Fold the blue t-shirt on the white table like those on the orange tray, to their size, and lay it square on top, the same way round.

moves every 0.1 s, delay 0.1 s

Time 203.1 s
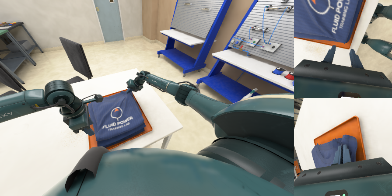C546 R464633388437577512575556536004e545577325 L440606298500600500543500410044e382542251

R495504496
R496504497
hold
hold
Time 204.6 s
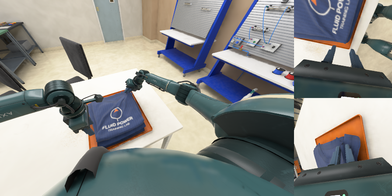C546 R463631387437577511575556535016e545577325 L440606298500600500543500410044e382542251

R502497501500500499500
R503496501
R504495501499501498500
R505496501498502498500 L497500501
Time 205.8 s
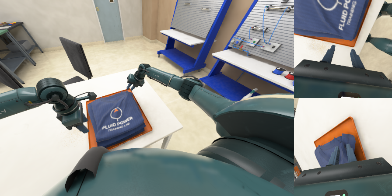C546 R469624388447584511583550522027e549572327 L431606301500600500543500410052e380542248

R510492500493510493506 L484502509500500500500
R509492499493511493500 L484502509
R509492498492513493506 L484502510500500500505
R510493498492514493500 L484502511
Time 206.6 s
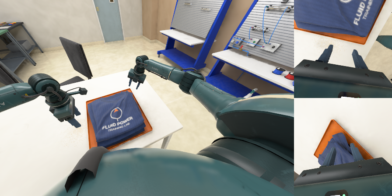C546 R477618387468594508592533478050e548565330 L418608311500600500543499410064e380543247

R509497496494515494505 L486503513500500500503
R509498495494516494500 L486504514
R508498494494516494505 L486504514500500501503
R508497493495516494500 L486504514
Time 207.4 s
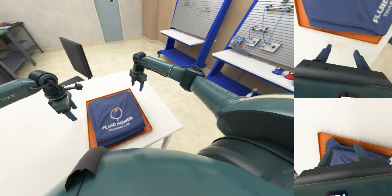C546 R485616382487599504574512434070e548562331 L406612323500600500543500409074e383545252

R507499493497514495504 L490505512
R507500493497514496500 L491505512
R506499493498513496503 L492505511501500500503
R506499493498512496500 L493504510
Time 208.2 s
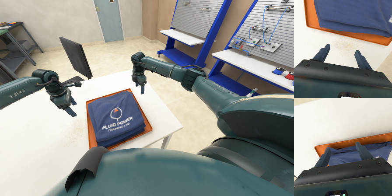C546 R490615376499600501545501411078e550562331 L399615332500600500542500409078e388548258

R501500499500502500503
hold
R500500500500500500500
hold
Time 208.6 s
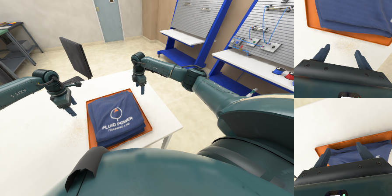C546 R490615376500600500543501409081e550562331 L399616333500600500542500409078e389548259

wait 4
L500499501
hold
hold
hold
B505500500
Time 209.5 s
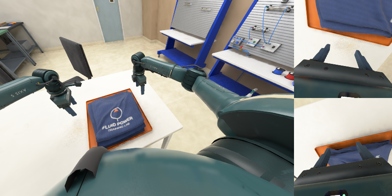C546 R490615376500600500543500410081e550562331 L399615333500600500543500409078e389548259

B517500500
B530500500
B537500500
B532500500
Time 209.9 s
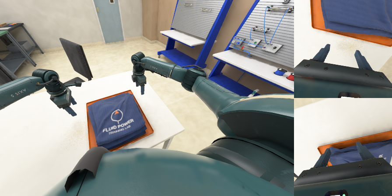C546 R490615376500600501543501410081e550562331 L399615333500600501543501409078e389548260

B517500500
hold
hold
hold
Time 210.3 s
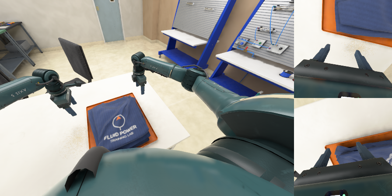C546 R490616376500600500543500410081e550562331 L399615333500600500543500409078e389548259

hold
L500501500
hold
hold
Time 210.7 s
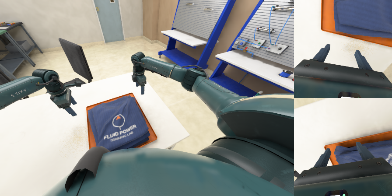C546 R490615376500600500543500410081e550562331 L399615333500600500542500409078e389548259

hold
R501504499499500502500 L500504499501500498500
R502507497498500504506 L501507498502500496500
R503511496497500505500 L501511497502500494500
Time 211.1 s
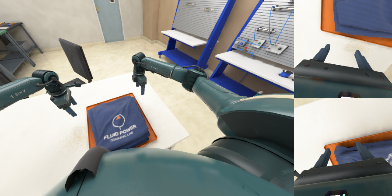C546 R491617376498600499543500410081e551563331 L399616332502600501543500410078e389548259

R503513496497500507509 L501514496503500493500
R503516495496500508500 L501516496504500492500
R503516495496500508505 L502516496504500492500
R503517495496500509500 L501518496504500491500
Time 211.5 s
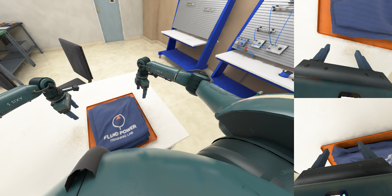C546 R492622374488599494543500410095e556566329 L400622331512599506543500410078e386552255

R503518495496500509504 L502519497504500491497
R501519496496500509500 L502518498504500491500
R499519496496500508504 L503518499504500492500
R498517496496500507500 L504517500504500493500
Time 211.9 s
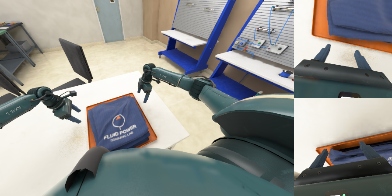C546 R492630372475596488543500410104e560572327 L401630330525596512543500410075e385558251

R497516495497500507500 L505516501504500493500
R495515495497500507500 L505514502503500494500
R495513496498500505504 L506513501502500495500
R495511497498500504500 L506510502502500496500
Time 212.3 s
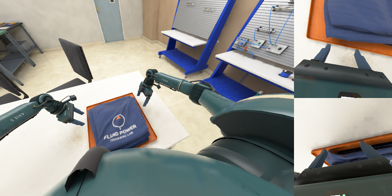C546 R491637369465592483543500410108e561576324 L403637330534593516543500410075e386564250

R495508497498500503500 L505508502502500497500
R495504497499500502500 L505504503501500498500
R494501497 L507501503
R493499496 L508499504
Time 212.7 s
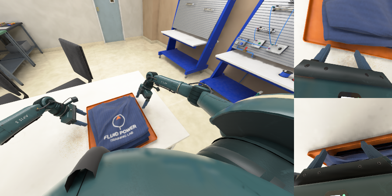C546 R489640368462591482543500410108e559578323 L405640331538591518543500410075e387567250

R492499496 L508498504
R493499497 L507498503
R494498497 L506498503
R495496497 L505497503
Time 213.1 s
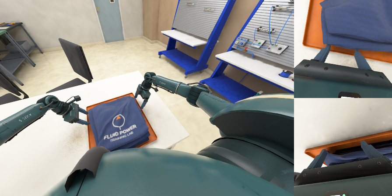C546 R486640367462591482543500410108e558578323 L408639333538591518543500410075e388567251

R495495498 L505496503500500500497
R496495498 L505495502500500500496
R496495498 L505495502
R496495498 L504495502500500500503
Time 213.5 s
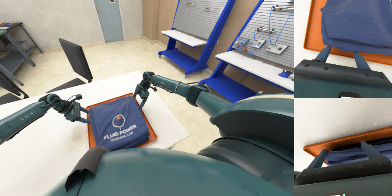C546 R484638366462591482543500410108e558578324 L411637334538591518543500410071e388566252

R496494498 L504495502
R497494498 L504496502
R497495499 L504496502
R497497499 L504497502
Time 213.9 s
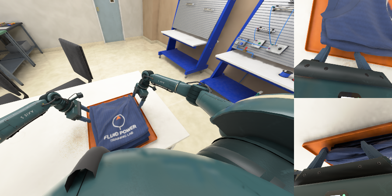C546 R482635365462591482543500410108e558577324 L412635335538591518543500410074e388565253

R497498499 L504498502
R498498499 L503499501
R498498499 L503500501
R498499499 L503500501
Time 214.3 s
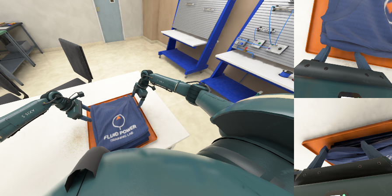C546 R481634365462591482543500410108e557577324 L414634335538591518543500410074e389565253

R498500499 L502500501
hold
hold
L501500500
hold
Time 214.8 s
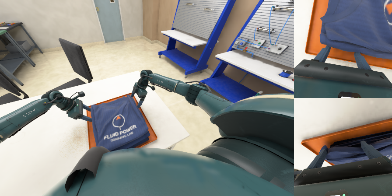C546 R480634364462591482543500410108e557577324 L414634336538591518543500410074e389565254

L500500500
L499500500
R501500501 L498500499
R503500501 L497500499
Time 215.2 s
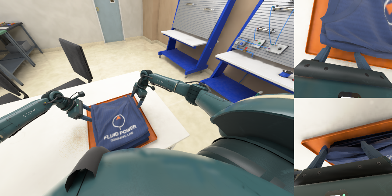C546 R480634364462591482543500410108e557577324 L414634336538591518543500410074e389565254

R504499502 L497500498
R505500502 L496500498
R505500503 L494499497
R506499503 L493499497
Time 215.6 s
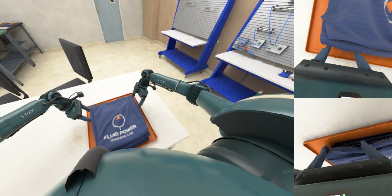C546 R482634365462591482543500410108e558577324 L413634335538591518543500410074e388565253

R507498504 L492499496
R509497504501500498500 L491497495500500502500
R511495505501500497500 L490495495499500503500
R511493505502500496500 L489492495498500504500
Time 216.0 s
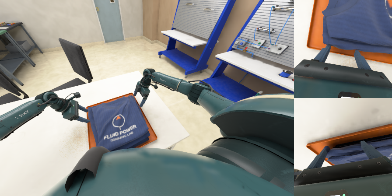C546 R486633367463591483543500410108e559576325 L409633333537591518543500410074e387564251

R511491505502500495500 L489490495497500505500
R510489505503500494500 L490488495497500506500
R510487504503500493500 L491487495497500506503
R508485502503500493500 L492484496497500507500
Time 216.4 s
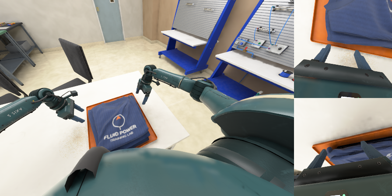C546 R490629369471595486543500410108e561573326 L405629331529595514543500410074e385560250

R507483502504500493500 L493482496496500508503
R506482502504500492500 L495481496496500508500
R506482502503500492500 L496482497496500507500
R505484500502500494500 L496484497497500506500
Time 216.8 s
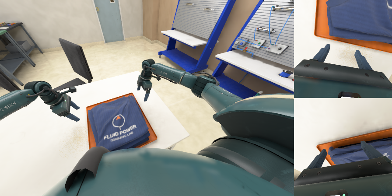C546 R493621370481598492543500410108e562569328 L402621329519598509543500410079e383555251

R504487500502500495500 L498487498497500505500
R502493500502500497500 L499493498
R500498500
L499500500
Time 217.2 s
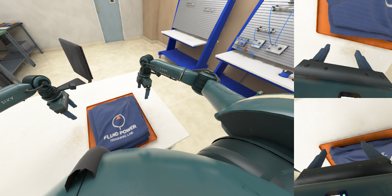C546 R495617370487599495543501410108e562566329 L401617328513599506543500410079e383551252

hold
R499500500 L500500500500499501500
R497498499501497500500 L497500499500497501500
R493497497502495500495 L495499497499495500500
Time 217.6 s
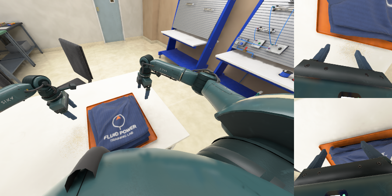C546 R494617370487599495543501410108e562566329 L401617328512599506544500410079e383551252

R490496496503493501500 L493498495499493500500
R488496495504492501495 L492498495499492500497
R487496494504491501500 L491498494499491501500
R485496493505489501496 L490498493499489501497
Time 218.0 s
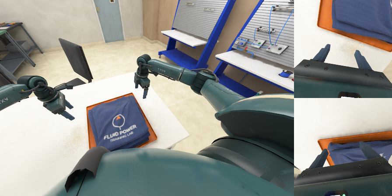C546 R490615368487599498552505415100e561565329 L398616326511599506553499415076e382550250

R483495493506488500500 L489498493499488501500
R482495493506488500495 L488497493498487501500
R480496492506487500500 L488497492498486501500
R479498491507486500495 L489498492499485501495
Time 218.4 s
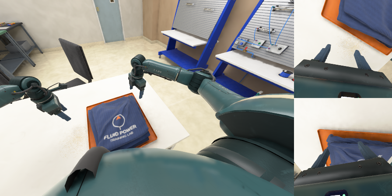C546 R483613365486599504567512426091e558565330 L393615323508600505568498427074e380549247

R477497491507485500500 L488498492499485501500
R477497491507485500495 L488497493499485501500
R476498490508485500500 L489497493499484501500e496494494
R474499490508485499495 L489498493499483501495
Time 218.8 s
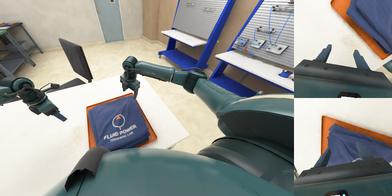C546 R473612361485598511581519445081e552564330 L388614320506600505583498444069e378548243

R473499490508484498500 L490498494499483501500
R473500490508484498495 L490499494499483500500
R472500489508484498500 L491498494500483500500
R472501489508484498495 L492498495500483501495
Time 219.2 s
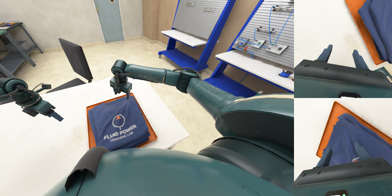C546 R461612357484597519592522468071e544564330 L383613317504600505595498467064e377547241

R471503489509484498500 L493498495500483501500
R471504490509484497495 L493499495500483501500
R471505490508484497500 L493499496500484501500
R471506490508485497496 L494499496500484500496
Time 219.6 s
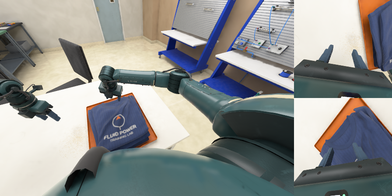C546 R448613352483595527598520494061e534563329 L380612315500600506600500493059e375546238

R473507490508486496500 L495499496501485500500
R473507490508487496496 L495499496501485500500
R473507491507487496500 L496499497501486500500
R475507492507488497497 L496500498501487500496
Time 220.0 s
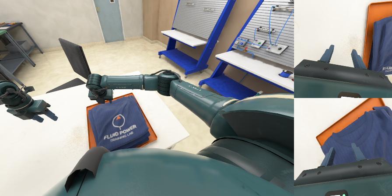C546 R436616348482592534598513517053e522562325 L378612314499600507599500516055e375546236

R476507492507489497500 L497500498500488501500
R478507493506490497500 L497500498500489501500
R480507494505491497500 L498499499501490500500
R483506495505492497496 L498500499501491500500
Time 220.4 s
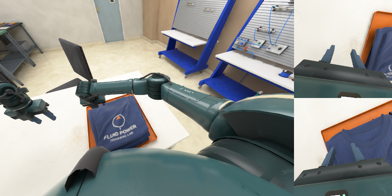C546 R426619345481590539594506534050e512562320 L376612313497600507594501533051e374546235

R485505495504493498500 L499500499501493500500
R487504495503494498500 L500500499501494500500
R493503497502497499500 L500500500500496500500
R498501499
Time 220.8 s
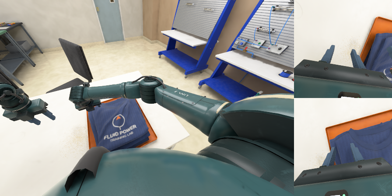C546 R420622343480588542590500543046e506562316 L376612312496600508590500543051e374546234

hold
hold
R499503501
R497506502
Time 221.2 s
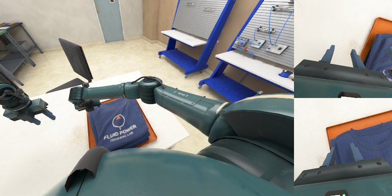C546 R420622343480588543590500543046e505562315 L376612312496600508590500543051e374546234

R496509503
R496511503500500500497
R496513503
R494513504
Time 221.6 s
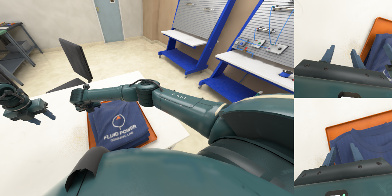C546 R418626345480588542591500542043e503563313 L376612312496600508590500543051e374546234

R494513504
R495512504
R497510503
R497507502500500500490
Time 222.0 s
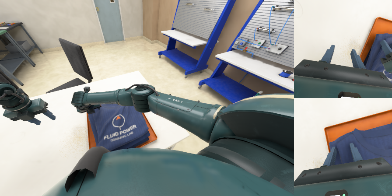C546 R416632346480588542591500542043e499565309 L376612312496600508590500543051e374546234

R499504502
R501501501500500500490
R502501501500500500490
R501501501500500500490
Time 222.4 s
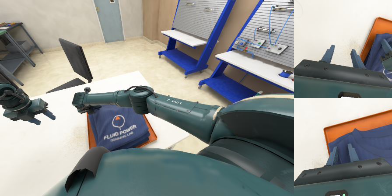C546 R416633347480588542591500542027e498566307 L376612312496600508590500543051e374546234

R501501500500499501490
R502500500500500501490
R503501501500500500493
R502501502500500500494
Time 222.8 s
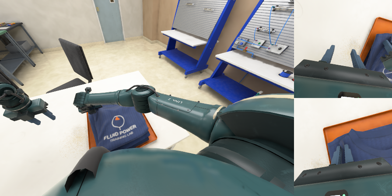C546 R417633347480588543590500543009e499566308 L376612312496600508590500543051e374546234

hold
hold
hold
R501500500
R501498500
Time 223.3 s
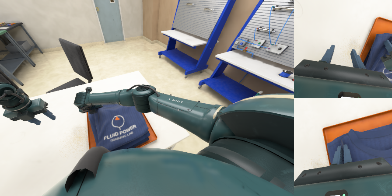C546 R417633347480588543590500543007e500566309 L376612312496600508590500543051e374546234

R502496500501500501500
R503494499501500503500
R503492499501500504500
R504490498501500504500
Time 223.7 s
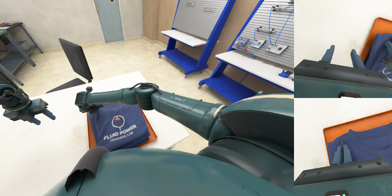C546 R418631347477587544590502543007e502566311 L376612312496600508590500543051e374546234

R505490497501500504500
R507490496502500505500
R508489495502500505500 L500500501
R510488494502500506500 L502500504
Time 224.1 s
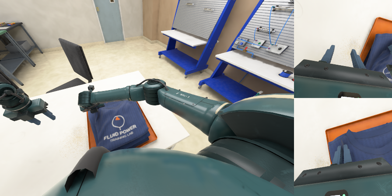C546 R421626345471584546590507543007e509566317 L376612312496600508590500543051e374546234

R510487494502501506500 L505500508
R512487493502501507500 L509500513
R514486491502501508500 L510501516
R516487490501501508500 L512501518
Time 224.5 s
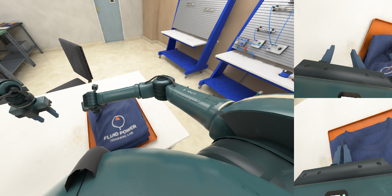C546 R426620342463579549589515542007e518565322 L379612317496600508590500543051e375546238

R516488490501501508500 L515502519
R517490490502501507500 L517502521
R516492490502501506500 L518503522
R515494491501501506500 L520503522e514499523
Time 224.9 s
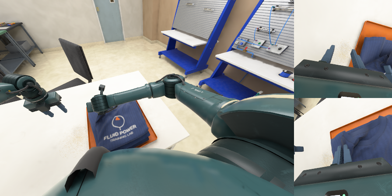C546 R433615338455573552588524541007e529567326 L385613325496600508590500543051e379547246

R514495492501501505500 L521504521
R514496492501501504500 L520505521501500500500
R513498492501501504500 L520506520
R511498493501501504500 L519506518501500500500
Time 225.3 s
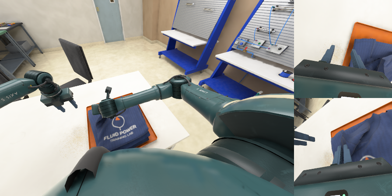C546 R439613334451569553586530541006e536569327 L394615334496600508590500543051e386548255

R510498494501501503500 L518505515
R508499494500500502500 L515504512501500501500
R507500496500500502500 L512504510
L507502506
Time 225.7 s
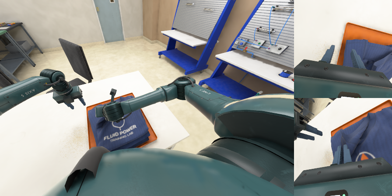C546 R443612331448566554585534540006e541570327 L401617340495599509590500543051e392550262

hold
hold
hold
R501500499 L507502504501500500497
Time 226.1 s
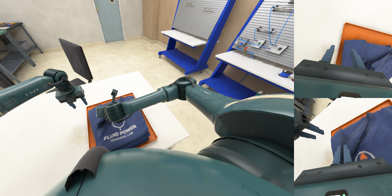C546 R444612331448565555585534540006e543571327 L403617341495599509590500543051e393550264

L515504508501500500495
L521506511
R501501500 L524507512
R502501499 L525509512501500501500
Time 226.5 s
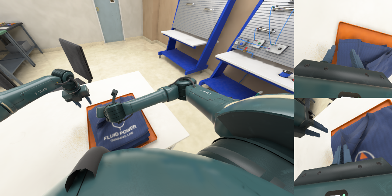C546 R444612331448565555585534540006e543571327 L409619345496599510590500543046e397551266

L523511512501500501496
R502501499 L520512510
R502501498 L516514508
L512516506
